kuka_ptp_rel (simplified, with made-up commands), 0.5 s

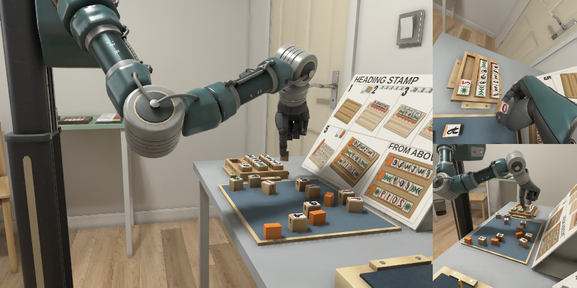R joints 26 36 -18 99 66 -85 -40, 513 -170 83, -3 -4 -100, 42 91 -5, 11, tips 15 29 124, 15 64 125, 7 45 63, -10 42 56, -22 42 51. Torso joints 728. Base. Camera 196 -936 263, 19 96 -20, 98 -19 0

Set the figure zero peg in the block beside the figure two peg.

PTP_REL {A1 9.45, A2 -1.92, A3 -11.17, A4 -5.28, A5 9.90, A6 -13.79, A7 -27.15}
GRIP(0.0)
